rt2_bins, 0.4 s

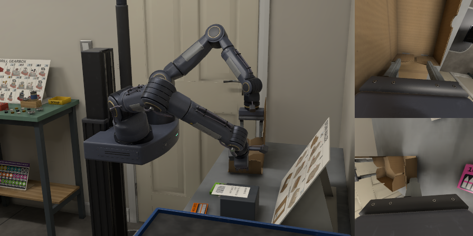R 522 -146 55, 2 70 -72, 15 -71 -69, 0. L 497 170 76, 0 1 -100, -100 -10 0, 70. Base. Camera 774 -1660 684, -31 91 -28, 95 32 -3

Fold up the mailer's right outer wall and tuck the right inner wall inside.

0 127 132 127 131 126 129 255 128 128 128 128 128 128 90 128 128 128
